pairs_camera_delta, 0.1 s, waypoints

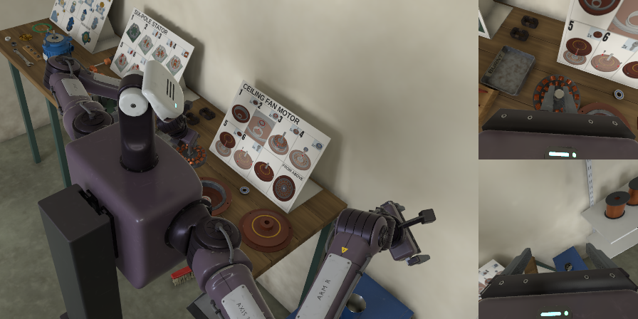R 389 167 1119, 61 14 78, 32 85 -40, 110. L -169 -60 1736, 23 29 93, 84 42 -34, 15. Base. Camera 1266, 9 -74 -67

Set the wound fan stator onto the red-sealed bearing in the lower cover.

R: position x=+1 y=+1 z=+0 rotation rx=+0.1 ry=+0.0 rz=+0.0 | L: position x=+29 y=+35 z=-54 rotation rx=-0.5 ry=+6.7 rz=+5.4 grip=-9 | base forward=+0 left=+0 turn_left=+0.0
